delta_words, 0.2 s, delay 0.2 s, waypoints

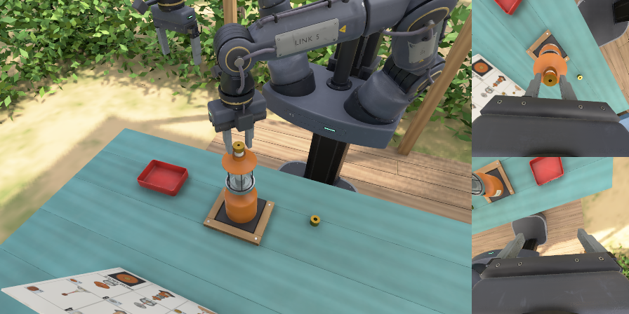R -164 339 728, 0 100 0, -81 0 59, 110. L -10 430 454, 0 100 0, 93 0 37, 37. Base. Camera 710, -3 72 70, 100 4 0

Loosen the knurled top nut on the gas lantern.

R right 0 tipaway 0 L right 0 cw 54 B500499500
